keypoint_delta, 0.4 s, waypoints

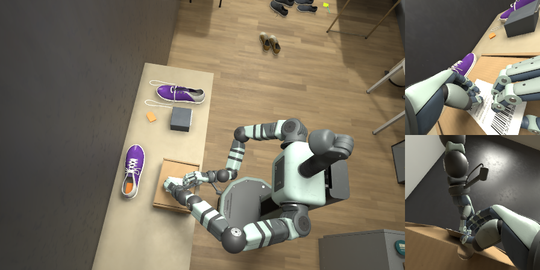R 39 1346 308, -84 35 -41, -47 -84 26, 21, tips 11 19 104, 18 53 105, 3 54 105, -10 53 102. L -27 1359 314, 8 98 19, 83 4 -56, 8, tips 13 -29 105, 17 -50 105, 3 -49 105, -11 -50 102. Base. Camera 2364, 8 91 40, 100 -9 0

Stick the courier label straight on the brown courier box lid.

R503499499498496501502503498t503502501i500500500m500500500r500500500 L500503499504500497497500502t500500500i500500500m500496502r500498501 B500500500
